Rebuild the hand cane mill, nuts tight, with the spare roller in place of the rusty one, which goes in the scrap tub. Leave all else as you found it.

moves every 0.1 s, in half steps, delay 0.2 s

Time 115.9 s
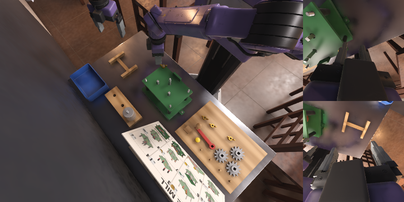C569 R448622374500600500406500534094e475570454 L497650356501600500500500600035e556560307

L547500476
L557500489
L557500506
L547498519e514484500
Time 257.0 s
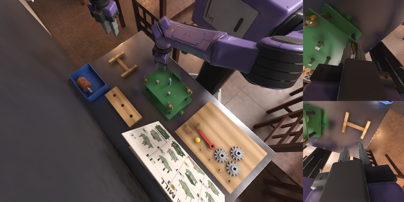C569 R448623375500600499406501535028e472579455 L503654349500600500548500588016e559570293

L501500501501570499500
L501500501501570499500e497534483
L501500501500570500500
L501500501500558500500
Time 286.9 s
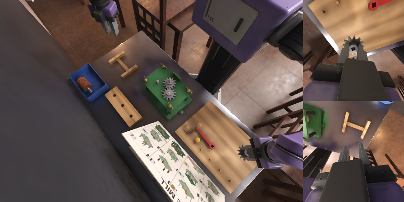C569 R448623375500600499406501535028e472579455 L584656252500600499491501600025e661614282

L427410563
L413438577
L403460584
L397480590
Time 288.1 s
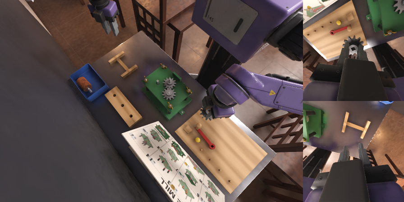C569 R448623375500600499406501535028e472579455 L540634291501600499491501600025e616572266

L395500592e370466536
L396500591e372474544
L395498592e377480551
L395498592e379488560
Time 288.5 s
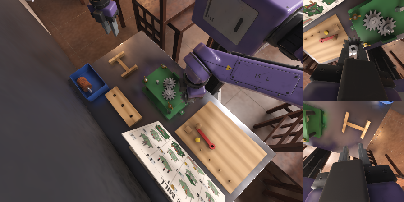C569 R448623375500600499406501535028e472579455 L522634306501600499491501600025e593566272

L397502590e388496566
L409520578e402510560
L427542563e418524547
L456554538
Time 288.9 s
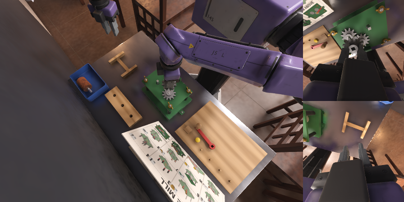C569 R448623375500600499406501535028e472579455 L504635322501600500491501600025e573565283

L479552518
L494536503
hold
hold
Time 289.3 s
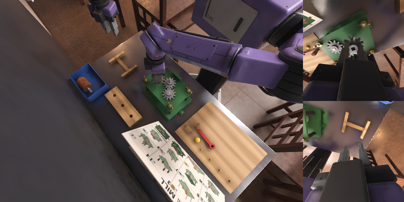C569 R448623375500600499406501535028e472579455 L497643329500600500491500600025e566569286

hold
hold
L500500500
L499504499
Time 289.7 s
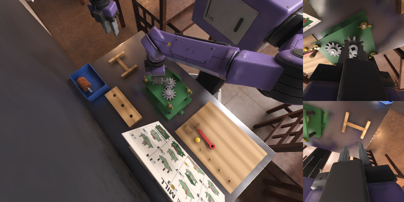C569 R448623375500600499406501535028e472579455 L497645328500600500491500600025e566569286

L499510499
L500512500
L499512501
L500512500
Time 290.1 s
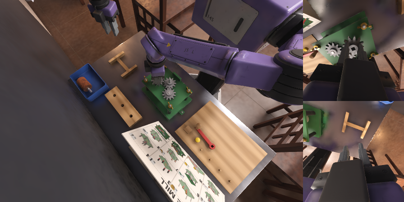C569 R448623375500600499406501535028e472579455 L496646328500600500491500600025e566570286

L500512500
L500512500
L501512501
L501512501
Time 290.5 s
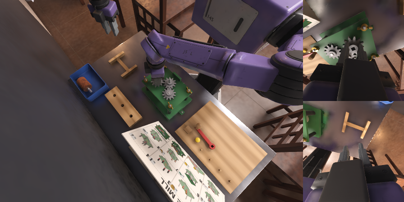C569 R448623375500600499406501535028e472579455 L496648328500600500491500600025e565570286

L501512501
L500512500
L500510500
hold
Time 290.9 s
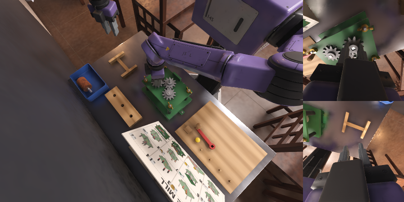C569 R448623375500600499406501535028e472579455 L496650328500600500491500600025e564571286

hold
L501502499500500500519
hold
hold
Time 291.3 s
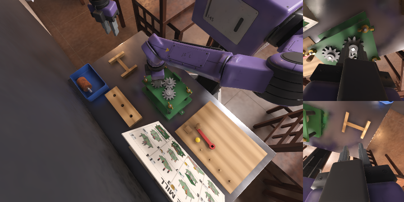C569 R448623375500600499406501535028e472579455 L496651328500600500491500600033e564572286

hold
L500496500
L500482500e503496500
L501464499e507490499
L511440489e523478492
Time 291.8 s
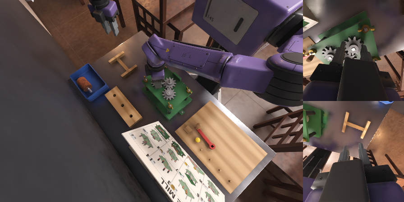C569 R448623375500600499406501535028e472579455 L496651328500600500491500600044e565571286

L526428475499502499500e538470485
L543442452499514499500
L561468431500526497500
L577490413500532497500e587510437
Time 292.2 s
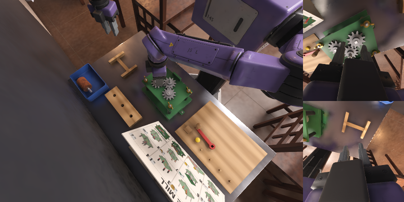C569 R448623375501600499406501535028e472579455 L500640325500600499494501600044e570567283

L587500403499534496500e598520434
L591502399499534496500e607526437
L593502398499534496500e612528446
L594500399499534496500e615532454
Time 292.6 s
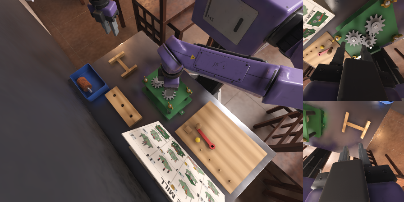C569 R448623375501600499406501535028e472579455 L513639309501600499513501599044e587570272

L593502398499534496500e616536464
L593502398499534496500e616540473
L593502398499534496500e615540483
L591502399499536496500e610544490
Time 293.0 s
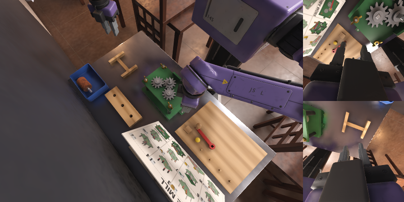C569 R448623375501600499406501535028e472579455 L529639291502600498532501595044e607576265

L588502405497538494500e600548497
L578506414497542494500e586546502
L570514423497544494500
L567536426499542496500
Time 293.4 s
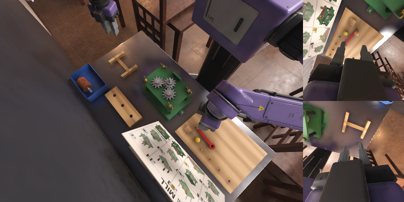C569 R449623375500600499406501535028e472579455 L544639275503600497552501585044e625584264

L566560427499538496500
L557590438497534497500
L543610452497532497500
L526622472497530497500
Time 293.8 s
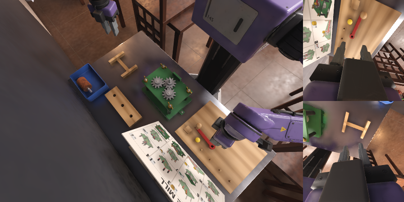C569 R448623375500600499406501535028e472579455 L554648263504600495571501571044e636592266

L511620486497528497500
L503600497499522499500
L500574500499516499500
L501542501499510501500
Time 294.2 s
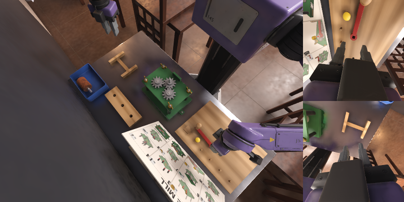C569 R448623375500600499406501535028e472579455 L558668259505600494582500558044e637596265

hold
hold
L499500501500500500500
hold
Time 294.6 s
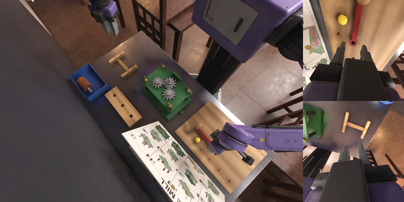C569 R448623375500600499406501535028e472579455 L558673259504600493584500554044e637597265

hold
hold
L500510500
L499520499500498500500
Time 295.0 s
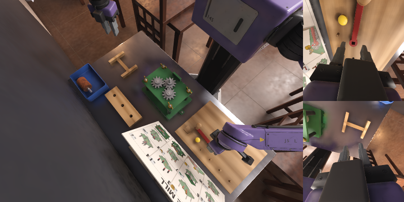C569 R448623375500600499406501535028e472579455 L558673259504600493584500554044e636597265

L499530499
L499534499
L500534500
L500530500
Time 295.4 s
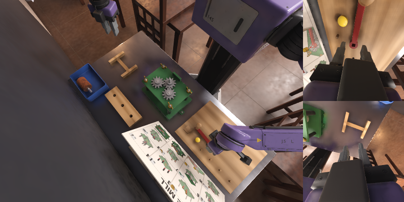C569 R448623375500600499406501535028e472579455 L557677259505600493583500555044e635597265

L501520499
hold
hold
hold
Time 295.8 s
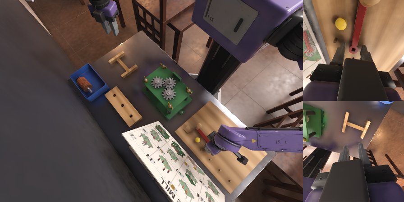C569 R448623375500600499406501535028e472579455 L557681259505600493583500555044e634598264

L500500500501500501460
L500500500501500501460
L500500500500500500464
hold
hold
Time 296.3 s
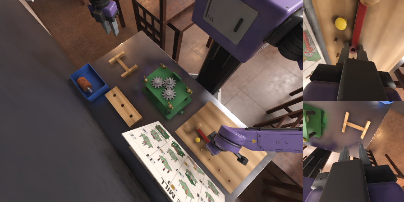C569 R448623375500600499406501535028e472579455 L557681259504600494583500555025e634598264

hold
L500496500
L500482500500498500500
L499462501501496501500
L499430501501494501500
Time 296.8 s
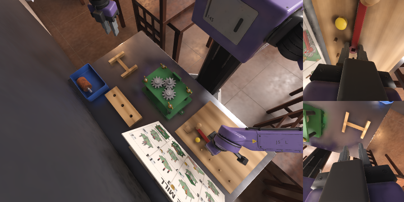C569 R448623375500600499406501535028e472579455 L557681259504600493583500555025e634597264

L500402503501492501500
L500380503501490501500
L497372506503490500500
L489370517503490500500e501480501
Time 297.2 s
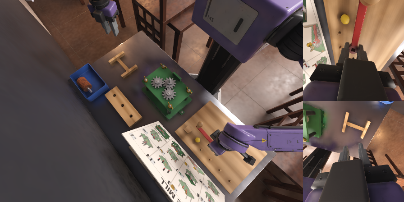C569 R448623375500600499406501535028e472579455 L557666259503600494581501559025e638595266

L479372530503490500500e484476496
L464386552503488500500e466464491
L450402572503488500500
L438428591503486500500
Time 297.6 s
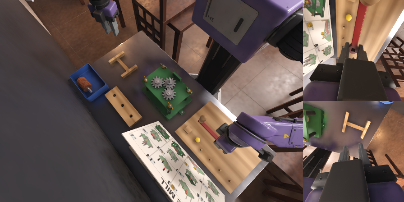C569 R448622375500600499406501535028e472579455 L554645263503600495577501564025e636591266

L430452603503484503500
L426476610503484503500
L423490613503486503500e405454498
L421496614503488503500e395458505
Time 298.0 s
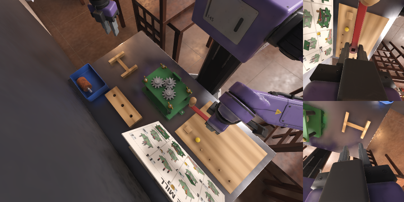C569 R448623375500600499406501535028e472579455 L543635280503600496571501571025e624581264

L421500614504490504500e394460512
L421500614504490504500e388464520
L421500614504490504500e387468527
L421500614503490503500e387470536
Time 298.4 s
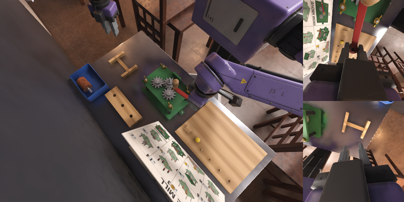C569 R448623375500600499406501535028e472579455 L530634299502600498566501575025e605574266

L421502614503490503500e387472544
L424506608503490503500e394480549
L433514597504490504500
L453526569
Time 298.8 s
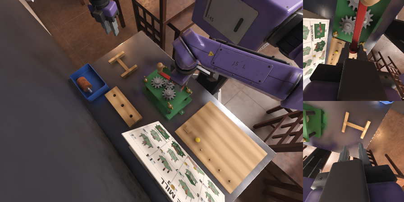C569 R448623375500600499406501535028e472579455 L517634318501600498561500579025e585568273

L473534541
L490528515
L496516504
hold
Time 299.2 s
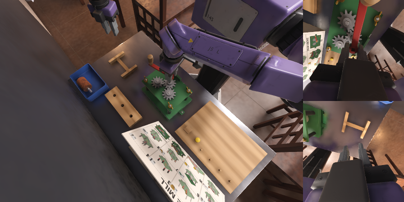C569 R448623375500600499406501535028e472579455 L510639327500600500559500581025e576569278

hold
hold
L500500500
L501504499
